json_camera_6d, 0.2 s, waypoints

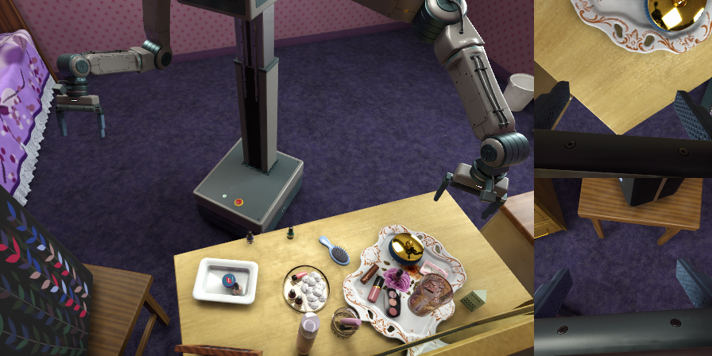R -606 -148 1062, -5 94 32, -100 -3 -6, 110. L 520 72 867, 1 64 77, -87 -37 32, 110. Camera 1655, -1 -64 -77
{"right": {"position": [-0.606, -0.148, 1.062], "rotation": [0.048, 0.327, -0.944, -0.998, -0.033, -0.062], "gripper": 0.110}, "left": {"position": [0.520, 0.072, 0.867], "rotation": [-0.493, 0.673, -0.551, -0.870, -0.372, 0.324], "gripper": 0.110}}

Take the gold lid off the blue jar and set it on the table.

{"right": {"position": [-0.606, -0.148, 1.062], "rotation": [0.048, 0.325, -0.945, -0.998, -0.033, -0.061], "gripper": 0.110}, "left": {"position": [0.519, 0.074, 0.872], "rotation": [-0.446, 0.701, -0.557, -0.894, -0.316, 0.319], "gripper": 0.110}}
